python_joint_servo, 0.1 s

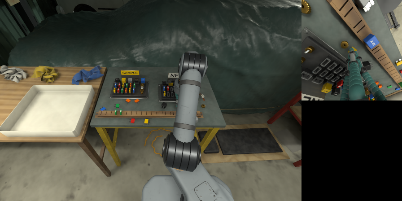R joints -28 39 51 83 -14 53 64, 625 -14 20, 0 0 -100, -100 -1 0, 6. Torso joints 784. Base. Head 0 49. Camera 17 169 756, 66 0 -75, 0 -100 0
arm.servo_j([-0.483, 0.687, 0.894, 1.455, -0.244, 0.929, 1.115])
arm.gripper.move(0.006)
torso.move(0.784)
base.move(0.000, 0.000, 0.000)
head.move(0.001, 0.851)

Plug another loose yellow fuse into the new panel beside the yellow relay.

arm.servo_j([-0.479, 0.692, 0.898, 1.463, -0.246, 0.925, 1.110])
arm.gripper.move(0.008)
